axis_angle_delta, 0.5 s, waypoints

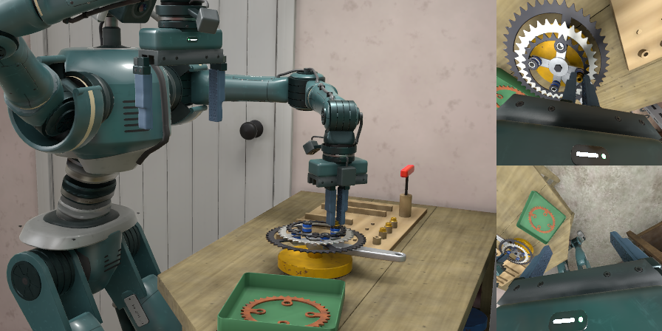R 436 -400 1206, 0 1 -100, -39 -92 0, 110. L 509 80 949, -1 0 -100, 67 74 0, 12. Base. Camera 945 -1261 1339, -42 89 -20, 90 43 1

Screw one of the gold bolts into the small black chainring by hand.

right position: 0.0 0.1 0.0
left position: 0.2 0.0 0.1; rotation: -0.30 -0.21 -0.93 1.0; gripper: 2.7
base: 0.0 0.0 0.0
